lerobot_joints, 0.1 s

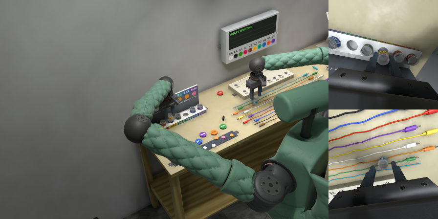R joints 128 77 -121 130 100 -90 66, 556 -404 63, -1 0 -100, 27 96 0, 45. L joints 115 25 -116 92 113 -75 44, 821 38 69, 0 0 -100, 26 96 0, 31. Torso joints 443. Base. Camera -366 1003 1279, 63 -49 -61, -68 -72 -12
{"right_j1.pos": 128.2, "right_j2.pos": 77.1, "right_j3.pos": -121.0, "right_j4.pos": 129.7, "right_j5.pos": 100.1, "right_j6.pos": -89.7, "right_j7.pos": 65.7, "right_grip.pos": 41, "left_j1.pos": 115.5, "left_j2.pos": 24.9, "left_j3.pos": -116.2, "left_j4.pos": 92.3, "left_j5.pos": 112.8, "left_j6.pos": -75.4, "left_j7.pos": 43.8, "left_grip.pos": 28, "t1.pos": 443.3, "forward.pos": 0.0, "left.pos": 0.0, "turn_left.pos": 0.0}

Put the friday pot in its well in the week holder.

{"right_j1.pos": 128.0, "right_j2.pos": 77.2, "right_j3.pos": -123.0, "right_j4.pos": 130.0, "right_j5.pos": 98.7, "right_j6.pos": -88.1, "right_j7.pos": 65.7, "right_grip.pos": 41, "left_j1.pos": 114.6, "left_j2.pos": 24.9, "left_j3.pos": -116.6, "left_j4.pos": 92.6, "left_j5.pos": 112.0, "left_j6.pos": -74.5, "left_j7.pos": 44.2, "left_grip.pos": 24, "t1.pos": 444.3, "forward.pos": 0.0, "left.pos": 0.0, "turn_left.pos": 0.0}
